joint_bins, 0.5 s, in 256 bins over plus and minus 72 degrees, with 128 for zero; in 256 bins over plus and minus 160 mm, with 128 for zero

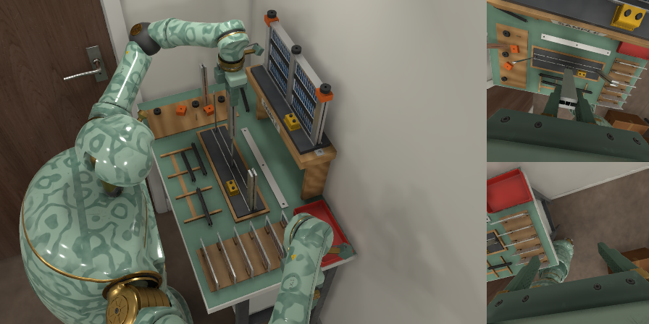R joints 141 54 -112 114 -102 112 -161, 438 -257 267, 1 0 -100, 0 -100 0, 110. L joints 133 54 -93 102 -120 139 0, 455 284 333, 0 0 -100, 4 -100 0, 26. Torso joints 261. Base. Camera 176 -625 1259, 20 58 -79, 95 -32 1

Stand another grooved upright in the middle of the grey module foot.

128 128 128 128 128 128 128 255 102 137 133 145 126 104 149 41 128 128 128 128
